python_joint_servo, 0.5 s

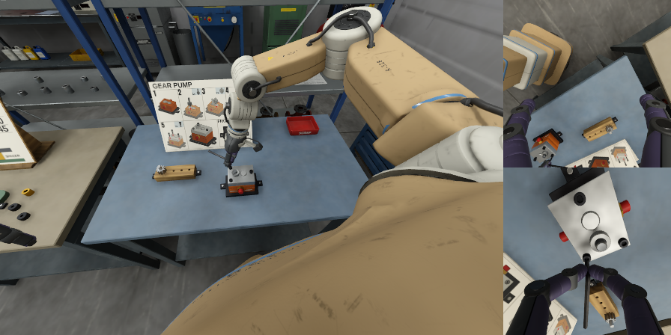R joints 101 32 -114 100 -59 1 35, 441 -209 127, 16 16 -97, -53 85 5, 0, tips 0 -7 145, 0 8 146. L joints 137 23 -123 97 -74 40 7, 399 235 331, 1 0 -100, 87 50 0, 126, tips 0 75 146, 0 -74 147. Torso joints 597. Base. Head -35 52. Camera 79 -43 599, 50 -35 -79, -58 -82 0
right.servo_j([1.765, 0.564, -1.986, 1.737, -1.024, 0.017, 0.614])
right.gripper.move(0.000)
right.move_thumb(0.000, -0.007, 0.145)
right.move_index(0.000, 0.008, 0.146)
left.servo_j([2.396, 0.397, -2.138, 1.684, -1.292, 0.706, 0.121])
left.gripper.move(0.126)
left.move_thumb(0.000, 0.075, 0.146)
left.move_index(0.000, -0.074, 0.147)
torso.move(0.597)
base.move(0.000, 0.000, 0.000)
head.move(-0.617, 0.911)

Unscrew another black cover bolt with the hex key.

right.servo_j([1.738, 0.636, -1.983, 1.818, -0.960, -0.074, 0.602])
right.move_thumb(0.000, 0.016, 0.132)
right.move_index(0.000, -0.028, 0.121)
left.servo_j([2.395, 0.395, -2.139, 1.683, -1.292, 0.706, 0.121])
